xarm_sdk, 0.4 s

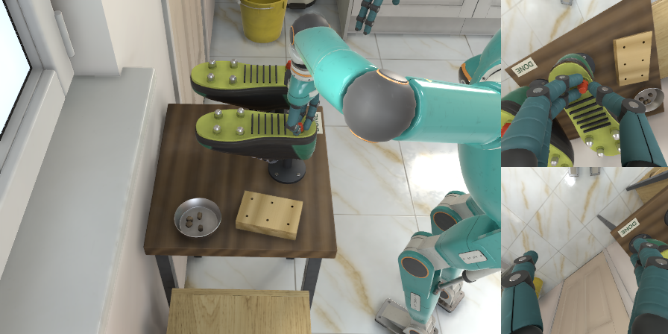R 420 -17 260, 0 0 -100, 0 100 0, 126, tips 0 -75 146, 12 74 147, -12 74 147. L 382 338 177, 0 0 -100, -19 98 0, 7, tips 0 13 146, 12 -10 147, -12 -12 147. Base. Camera -38 994 971, 41 -48 -77, -76 -65 1
right.set_servo_cartesian([420.1, -16.5, 260.0, 180.0, -0.2, 179.9])
right.set_gripper_position(850)
right.move_thumb(0.0, -74.9, 145.6)
right.move_index(11.5, 73.6, 146.7)
right.move_middle(-11.5, 73.6, 146.7)
left.set_servo_cartesian([382.4, 337.9, 176.7, -179.9, 0.1, -169.3])
left.set_gripper_position(49)
left.move_thumb(0.0, 13.4, 146.0)
left.move_index(11.5, -10.3, 147.3)
left.move_middle(-11.5, -11.6, 146.9)
base.move(0.0, 0.0, 0.0)

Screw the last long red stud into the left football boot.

right.set_servo_cartesian([420.2, -16.5, 259.9, 180.0, -0.2, 179.9])
left.set_servo_cartesian([384.3, 338.1, 176.5, -179.9, 0.1, -218.4])
left.set_gripper_position(0)
left.move_thumb(0.0, -2.7, 137.9)
left.move_index(11.5, 0.8, 141.4)
left.move_middle(-11.5, -0.6, 141.7)
base.move(-0.1, 0.0, 0.0)
